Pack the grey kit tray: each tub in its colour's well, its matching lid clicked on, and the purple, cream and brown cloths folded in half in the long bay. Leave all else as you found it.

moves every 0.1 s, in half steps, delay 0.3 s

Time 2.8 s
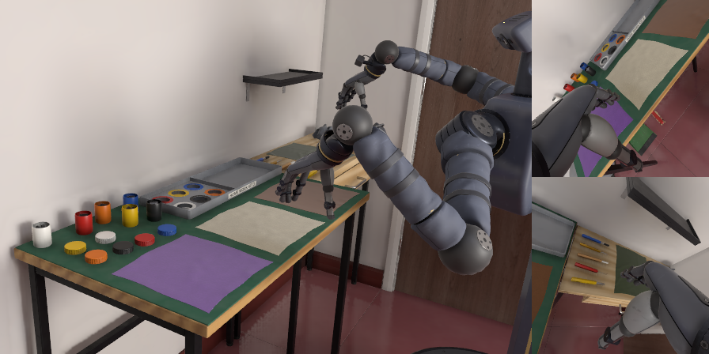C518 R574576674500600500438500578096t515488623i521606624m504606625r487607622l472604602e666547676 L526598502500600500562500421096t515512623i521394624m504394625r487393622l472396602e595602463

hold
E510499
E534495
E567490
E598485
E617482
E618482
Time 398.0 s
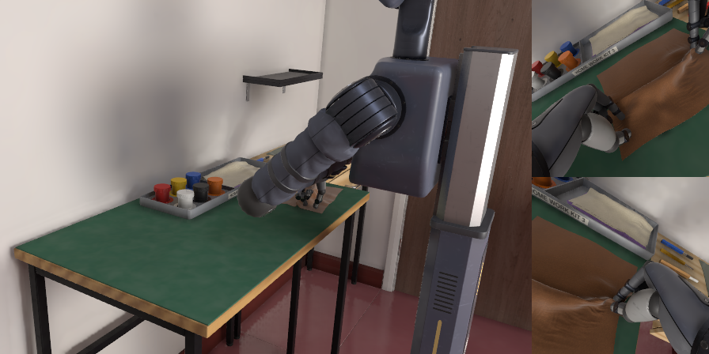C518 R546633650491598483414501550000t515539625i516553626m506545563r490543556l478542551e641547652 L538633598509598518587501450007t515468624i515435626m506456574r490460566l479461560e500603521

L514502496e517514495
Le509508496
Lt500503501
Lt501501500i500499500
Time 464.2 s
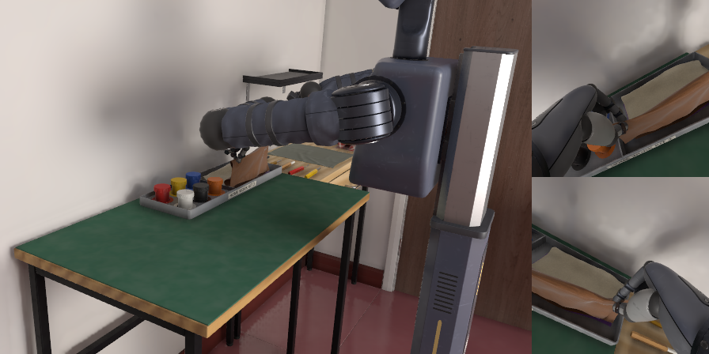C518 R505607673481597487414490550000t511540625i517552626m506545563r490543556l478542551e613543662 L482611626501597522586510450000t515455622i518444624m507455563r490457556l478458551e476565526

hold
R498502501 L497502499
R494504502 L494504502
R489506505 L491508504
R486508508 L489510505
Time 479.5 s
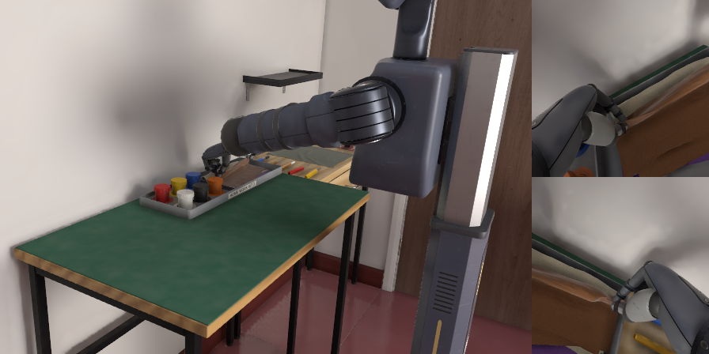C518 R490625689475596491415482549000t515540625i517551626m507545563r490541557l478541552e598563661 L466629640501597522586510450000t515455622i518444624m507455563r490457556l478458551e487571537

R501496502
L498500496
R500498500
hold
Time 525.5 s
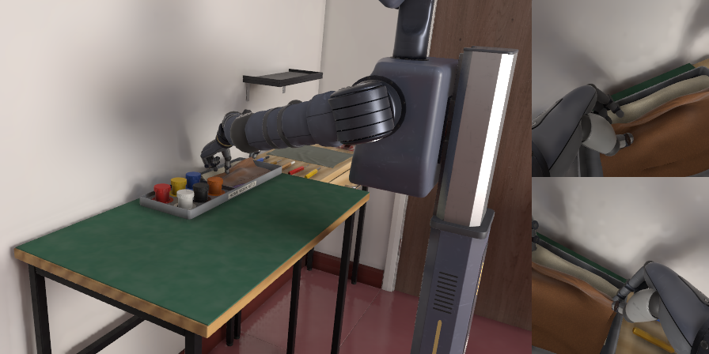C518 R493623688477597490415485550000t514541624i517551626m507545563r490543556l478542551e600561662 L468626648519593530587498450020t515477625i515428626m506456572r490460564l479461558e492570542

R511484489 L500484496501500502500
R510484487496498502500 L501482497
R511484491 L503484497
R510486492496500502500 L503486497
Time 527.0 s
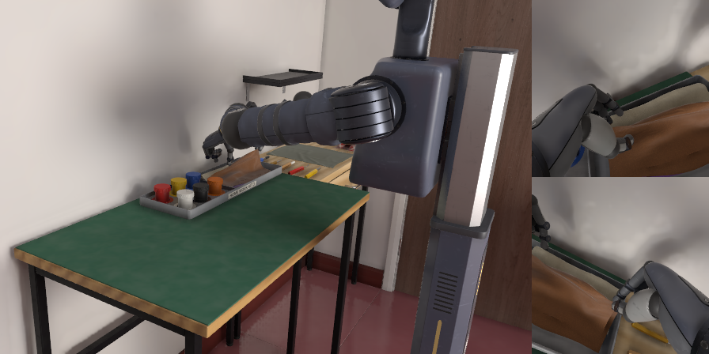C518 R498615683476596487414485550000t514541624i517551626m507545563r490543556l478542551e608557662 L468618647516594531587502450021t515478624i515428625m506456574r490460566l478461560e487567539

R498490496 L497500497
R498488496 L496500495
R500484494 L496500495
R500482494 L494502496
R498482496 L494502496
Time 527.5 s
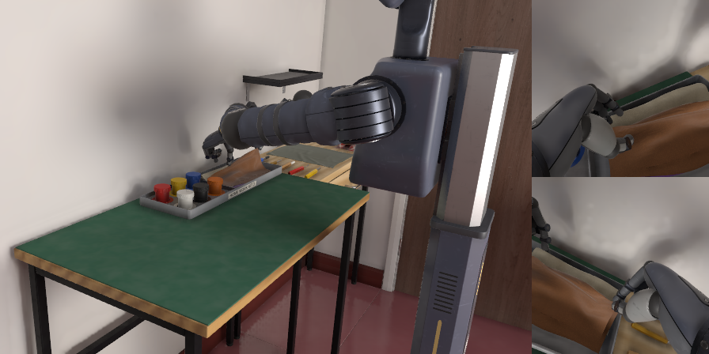C518 R498613682476596487414485550000t514541624i517551626m507545563r490543556l478542551e608557662 L468619647516594531587502450021t515478624i515428625m506456574r490460566l478461560e486567538

R498486496 L494500496
R498490496 L496500495
R498492496
hold
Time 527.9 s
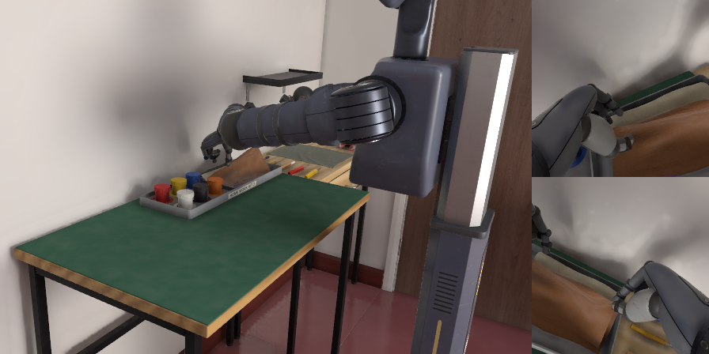C518 R497610682476596487414485550000t514541624i517551626m507545563r490543556l478542551e608556662 L467619646516594531587502450021t515478624i515428625m506456574r490460566l478461560e486568538

hold
hold
L501502502
L501506502
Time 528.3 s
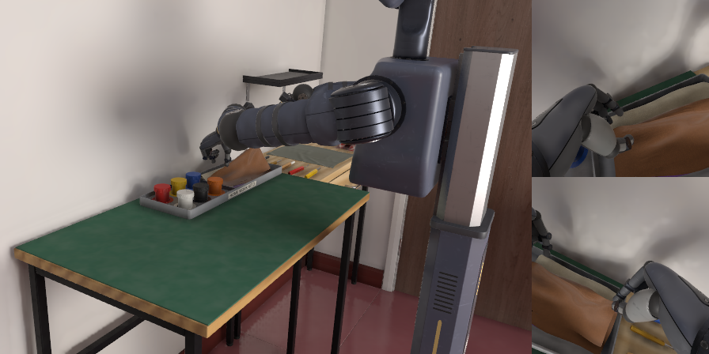C518 R497609681476596487414485550000t514541624i517551626m507545563r490543556l478542551e608556662 L466619645516594531587502450021t515478624i515428625m506456574r490460566l478461560e486568537

L502510504
L504512505498500501500
L506516508
L506520508498500501500
L505522507
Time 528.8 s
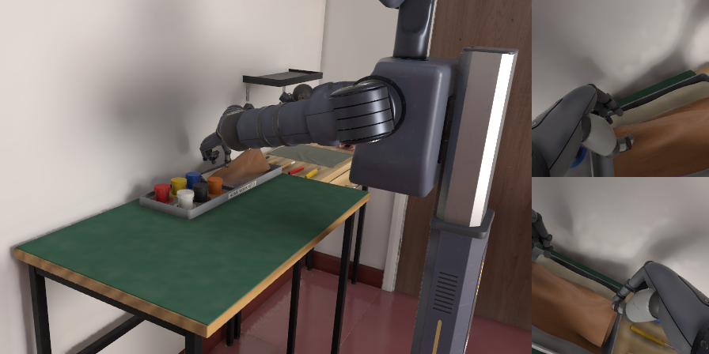C518 R497609681476596487414485550000t514541624i517551626m507545563r490543556l478542551e608556662 L467620646516594531587502450021t515478624i515428625m506456574r490460566l478461560e486568538

L502520506
L501518502
L500516500
L500512500
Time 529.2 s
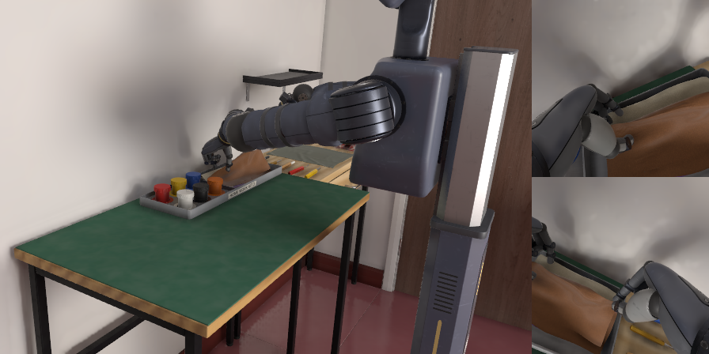C518 R497609681476596487414485550000t514541624i517551626m507545563r490543556l478542551e608556662 L468625648516594530586502450021t515478624i515428625m506456574r490460566l478461560e491570541

L500508500
hold
hold
hold
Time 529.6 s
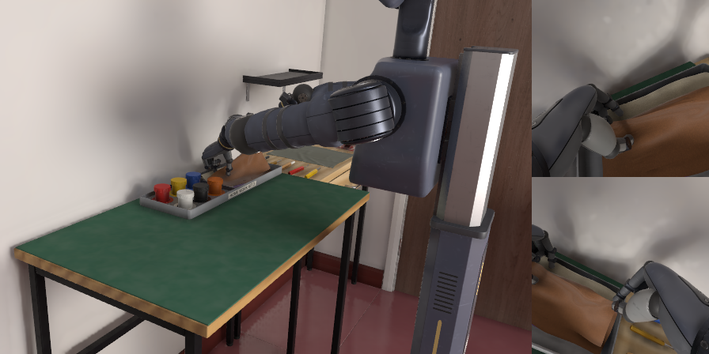C518 R497609681476596487414485550000t514541624i517551626m507545563r490543556l478542551e608556662 L468628648516594530587502450021t515478624i515428625m506456574r490460566l478461560e492571541

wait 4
Lt500496500i500505500
hold
Lt500496500i500505500
Lt500497500i500505500
Lt500497500i500505500
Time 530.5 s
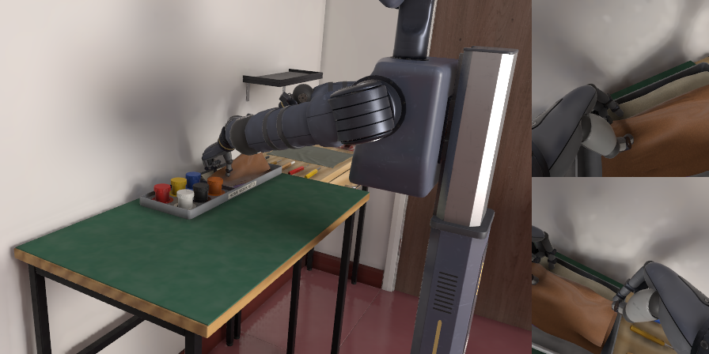C518 R497609681476596487414485550000t514541624i517551626m507545563r490543556l478542551e608556662 L468628648516594530587502450018t515476624i515430626m506456574r490460566l478461560e492571542

Lt500497500i500506500
Lt500496500i500506500
Lt500496500i501506500
Lt500496500i501506500
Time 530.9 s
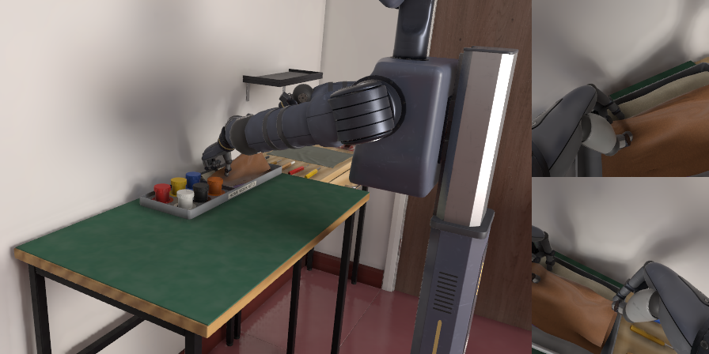C518 R497609681476596487414485550000t514541624i517551626m507545563r490543556l478542551e608556662 L468628648516594530587502450011t515472624i516436626m506456574r490460566l478461560e492571542

Lt500496500i501506500
Lt499496500i500506499
Lt500496500i501506499
Lt500496500i501505499
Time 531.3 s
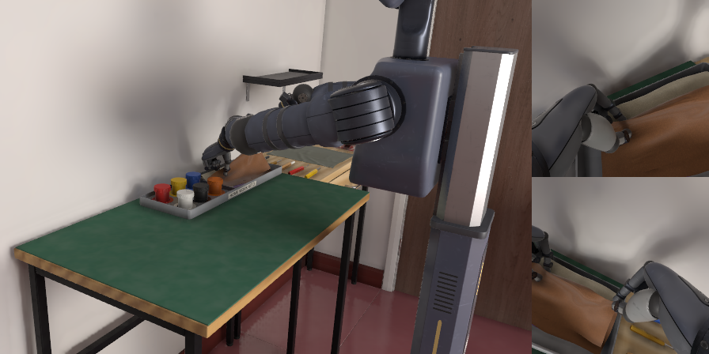C518 R497609681476596487414485550000t514541624i517551626m507545563r490543556l478542551e608556662 L468628648516594530587502450002t515467624i516445626m506456574r490460566l478461560e492571542

Lt500496500
Lt500495500i500504499
Lt500494500
Lt500493500
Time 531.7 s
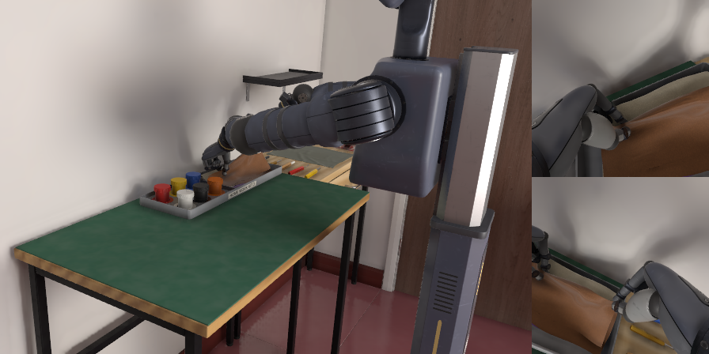C518 R497609681476596487414485550000t514541624i517551626m507545563r490543556l478542551e608556662 L468628648516594530587502450000t515464625i517449625m506456574r490460566l478461560e492571542

Lt501493498
Lt501486495i502512496m500500498r500499498l501500498
Lt502480492i503518492m500500497r500500497
Lt502478492i503519492m500500497r500500497l501500497
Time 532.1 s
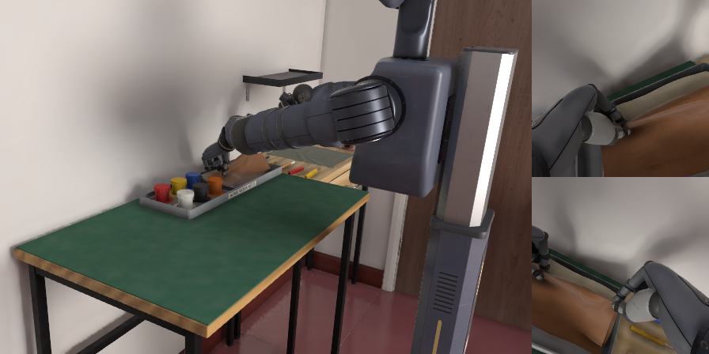C518 R497609681476596487414485550000t514541624i517551626m507545563r490543556l478542551e608556662 L468628648516594530587502450000t515463626i517449626m506456574r490460566l478461560e492571542

Lt502477491i503519491m500500497r500500497
Lm500500497r500500497l500500498
Lm500500497r500500497l500500498
Lt502478492m500500497r500500497l500500498
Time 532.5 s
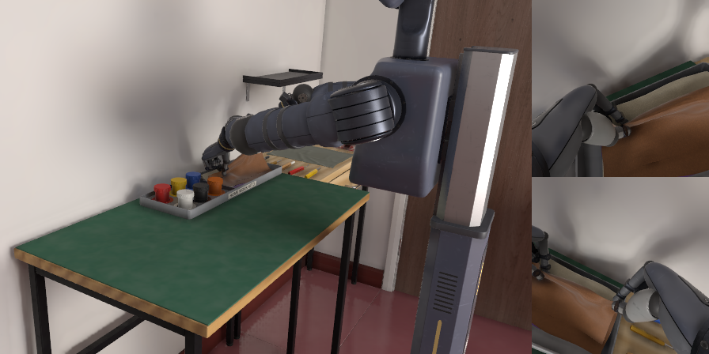C518 R497609681476596487414485550000t514541624i517551626m507545563r490543556l478542551e608556662 L468628648516594530587502450000t515463626i518450625m506456571r490460563l479461557e492571542

Lm500500497r500499497l500499498
Lm500500497l500499498
Lm500500497r500499498l500499498
Ll500499498
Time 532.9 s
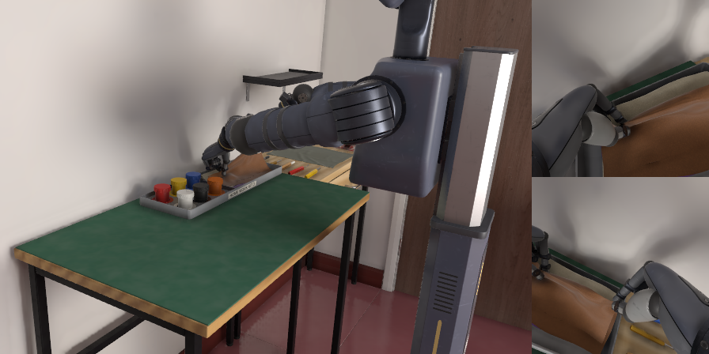C518 R497609681476596487414485550000t514541624i517551626m507545563r490543556l478542551e608556662 L468628648516594530587502450000t515463625i517449626m506456567r490460559l479460554e492571542

Lm500499498r500499499
Ll500499499
Lr499499499
Lr499499499
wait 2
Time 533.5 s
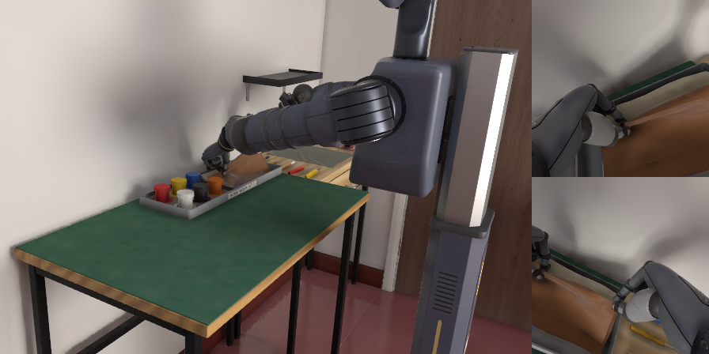C518 R497609681476596487414485550000t514541624i517551626m507545563r490543556l478542551e608556662 L468628648516594530587502450000t515463625i517449626m506455563r490458556l478458551e492571542

L499498498r500499500
L499496498
L500494500
L500494500
L500494500
L500496500
hold
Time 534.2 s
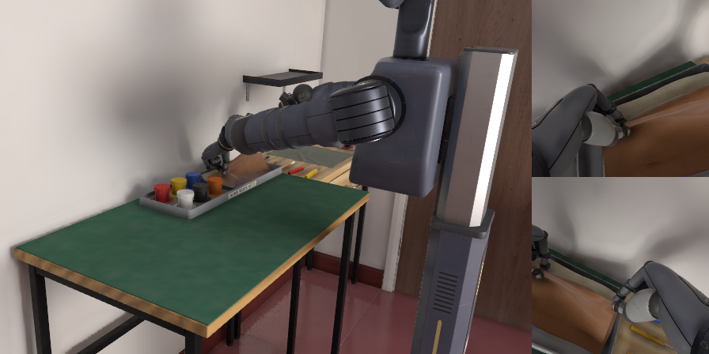C518 R497609681476596487414485550000t514541624i517551626m507545563r490543556l478542551e608556662 L468628648515594530587502450000t515463625i517449626m506455563r490457556l478458551e491571541

L502498499
hold
hold
hold
L499496498501500502500
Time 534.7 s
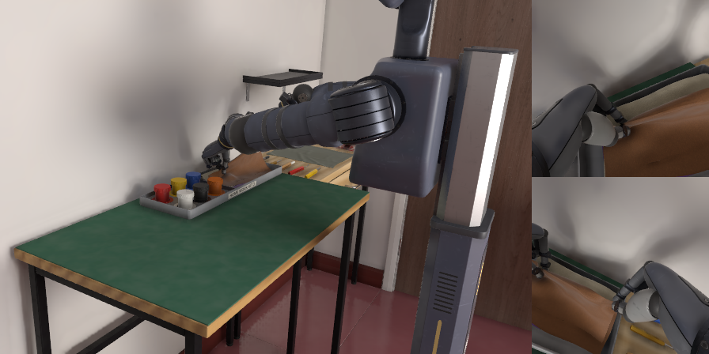C518 R497609681476596487414485550000t514541624i517551626m507545563r490543556l478542551e608556662 L468627648516594530587502450000t515463625i517449626m506455563r490457556l478458551e491571541

R502498499 L499492498
L497488499499500503500
R501498502 L497484497499500503500
R501500502 L499480498499500503500
R501500502 L498478496500500504500e488484496
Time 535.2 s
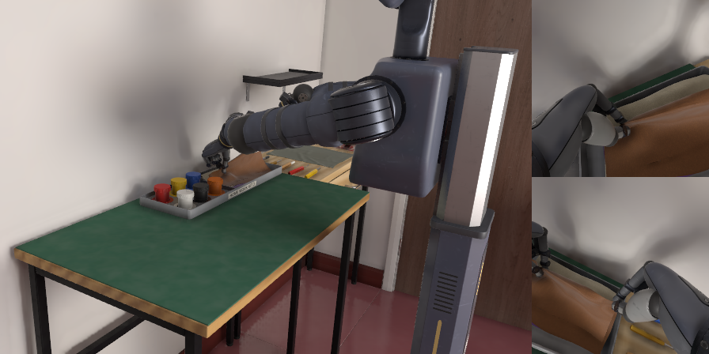C518 R497609681476596487414485550000t514541624i517551626m507545563r490543556l478542551e608555662 L467625648514594530587503450000t515462625i517449626m506455563r490457556l478458551e490570541

L500476496500500504500
R503500501 L501476493
R503500503 L501476493499500503500
L501476491500500504500
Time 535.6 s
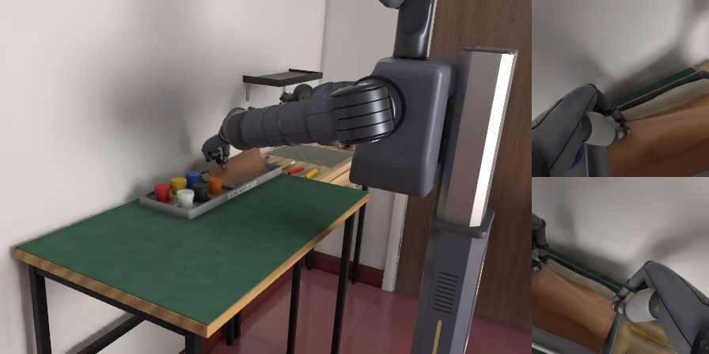C518 R497609681476596487414485550000t514541624i517551626m507545563r490543556l478542551e608556662 L467621647512595530586505450000t515462625i517449626m506455563r490457556l478458551e489568540

R503498503 L503476492500500504500
R503498503502500499500 L503476492499500503500
L503476492499500503500
R503500501 L503476492499500503500
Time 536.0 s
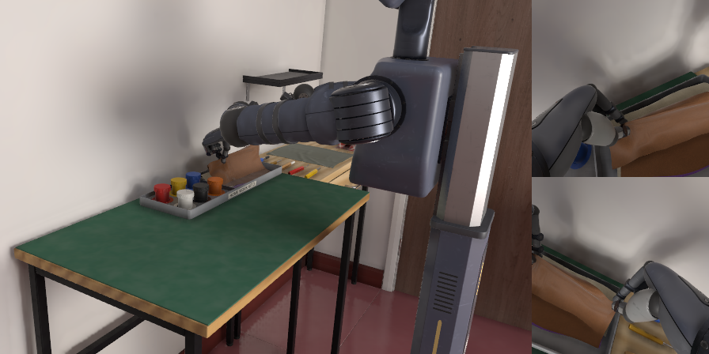C518 R498609682476596487414485550000t514541624i517551626m507545563r490543556l478542551e609555662 L467616646509595530586507450000t515462625i517449626m506455563r490457556l478458551e486566538

L501480493499500503500
R503500503502500499500 L502484495499500503500
L500488496
L500490496501500502500
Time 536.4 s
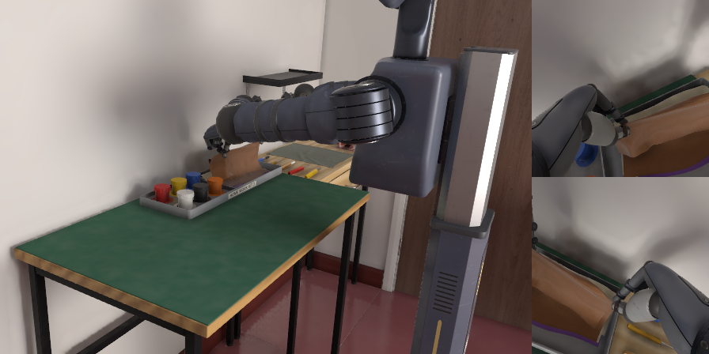C518 R498609682476596487414485549000t514541624i517551626m507545563r490543556l478542551e609555662 L468611644507595529586509450000t515463625i517449625m506455563r490457556l478458551e484564537

hold
hold
hold
hold
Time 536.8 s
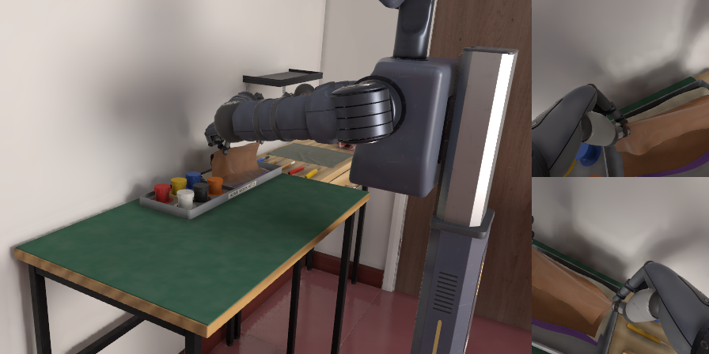C518 R499609683476596488414485549000t514541624i517551626m507545563r490543556l478542551e609555662 L469609644506596529586510450000t515463625i517449625m506455563r490457556l478458551e483563536

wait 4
R503496501 L501496497
R506494500 L505492496
R510490498 L510488494
R511486495 L514484492
R513482495 L516478491e491484495
R515482494 L520476490
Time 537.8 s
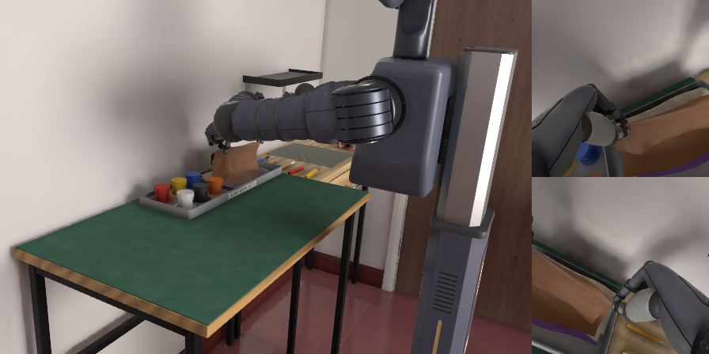C518 R499608683476596488414485549000t514541624i517551626m507545563r490543556l478542551e610555662 L469608643506596529586510450000t515463625i517449625m506455563r490457556l478458551e482563536

R515480494 L521476489
R515480494 L521476489
R517480493 L523476488
R518482490 L523478488
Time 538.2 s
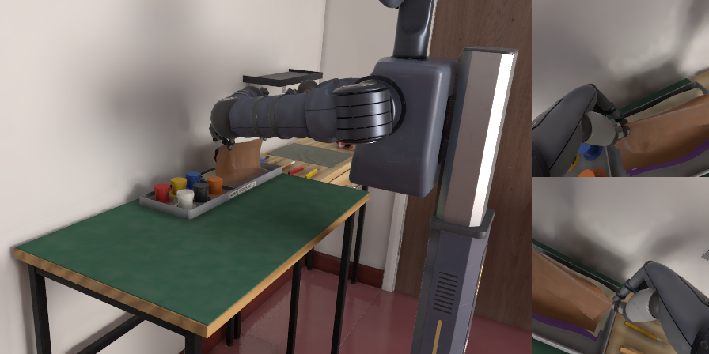C518 R502605681476596488414485549000t514541624i517551626m507545563r490543556l478542551e613553662 L473604642506596529586510450000t515463625i517449625m506455563r490457556l478458551e481560534

R518482490 L524478485
R517482489 L524480485e491476495
R517482489 L524480485e490462498
R518484490 L524482484e491472495
